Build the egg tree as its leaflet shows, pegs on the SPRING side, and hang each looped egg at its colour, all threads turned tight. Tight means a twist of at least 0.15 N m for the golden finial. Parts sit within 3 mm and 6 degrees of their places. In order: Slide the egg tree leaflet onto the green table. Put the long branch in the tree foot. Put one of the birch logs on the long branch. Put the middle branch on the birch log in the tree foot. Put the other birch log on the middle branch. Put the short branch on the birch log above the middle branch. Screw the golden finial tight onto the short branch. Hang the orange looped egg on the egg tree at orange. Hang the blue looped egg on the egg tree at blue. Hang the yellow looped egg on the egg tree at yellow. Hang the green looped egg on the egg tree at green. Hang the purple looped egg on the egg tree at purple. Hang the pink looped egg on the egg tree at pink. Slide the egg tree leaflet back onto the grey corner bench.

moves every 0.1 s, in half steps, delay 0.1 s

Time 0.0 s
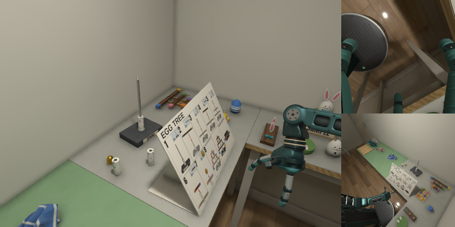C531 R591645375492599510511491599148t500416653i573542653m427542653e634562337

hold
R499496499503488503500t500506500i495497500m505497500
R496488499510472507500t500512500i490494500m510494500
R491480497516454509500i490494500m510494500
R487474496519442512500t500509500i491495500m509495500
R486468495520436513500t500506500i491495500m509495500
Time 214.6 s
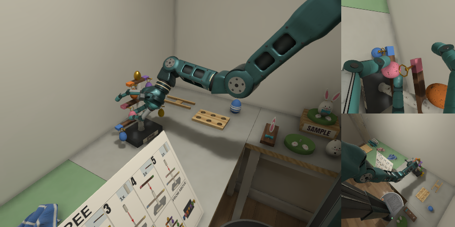C531 R460610430422562507478462590064t500475652i562536653m480512652e553562401

R483506512
R486508509
R488508510
hold
hold
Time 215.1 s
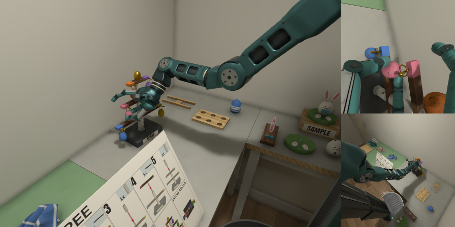C531 R456612432422563508478462590064t500475652i562536653m480512652e549558404

R500500500
hold
hold
Rt500495500m492504500
Rt500492500m492505499
Rt500489500m493504498
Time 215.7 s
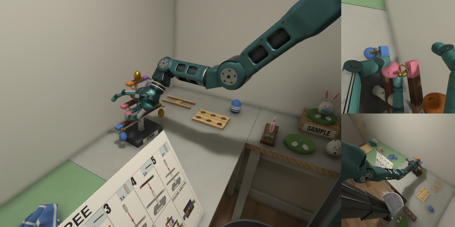C531 R456612432422563508478462590064t500475652i562536653m479512652e549558404

Rt500494500m493504499
Rt500500501m498501501
Rm500500502
Rt500503501m502499502
hold
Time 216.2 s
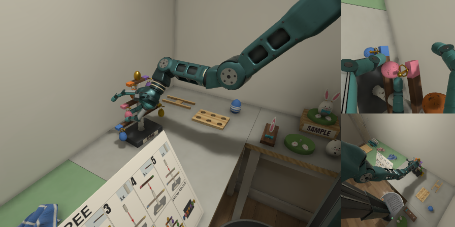C531 R456612432422563508478462590075t500468652i562536653m471517652e549558404

hold
hold
hold
R518496498t500490500i497498499m492505500
R538490495i492495499
R552488491501498501500i491495500
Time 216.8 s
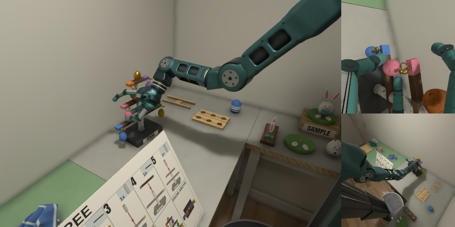C531 R459611432423563508478462590077t500464653i561535653m469518652e550559404

R553484484504494504500i490494500
R541478459516476509500i489494500
R522472430530456515500i490494500
R506470412537444519500i490494500
R497470407539440520500i490494500
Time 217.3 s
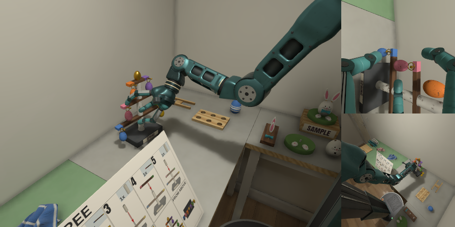C531 R469605421417556499463446576073t500459653i546526652m464521652e561568396

R494470407537438519500t500502500i498499500m503498500
R494472407536436517500t500508498i493496499m509495498
R493472408533436517500t500499500i497498500m499500500
R493472411533436517500t500498500i496498500
R491470413533434517500t500495501m495503501
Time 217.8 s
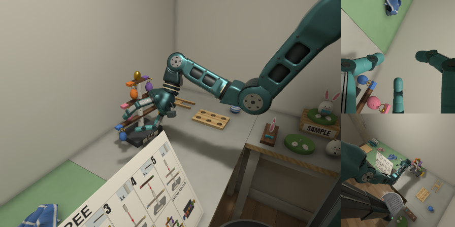C531 R468597395418547467445420524062t500462652i537521652m468518652e562570388

R489470413532434516500
R487472414530434515500
R489472415530434515500
R487472417530434517500
R486472418530434517500
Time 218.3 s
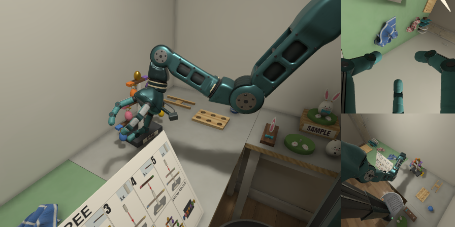C531 R465589369445551435464414464066t500459653i536521652m465520652e551566383

R486472418529434516500
R486474418527434517500
R487474420529434519500
R486476421530434520500
R486478421529436522500
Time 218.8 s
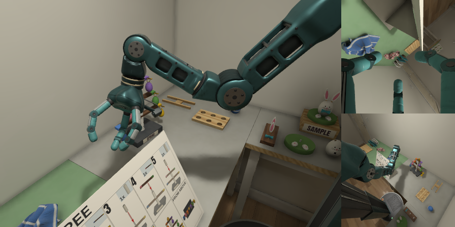C531 R462582347479565427511427433066t500459653i536521652m465520652e537557374

R489478421529436522500
R489480424529436522500
R489482424530436523500
R489488424532438524500
R490494425530442523500
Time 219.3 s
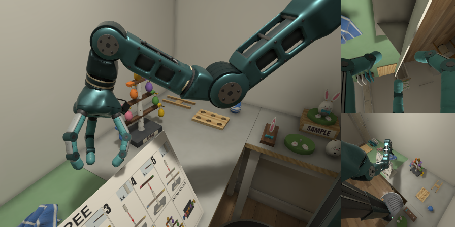C531 R460578328503580440559451436066t500459653i536521652m465520652e530550363

R495504438525456518500
R497512456515472511500
R498512479506488505500
hold
R501500501499500501500
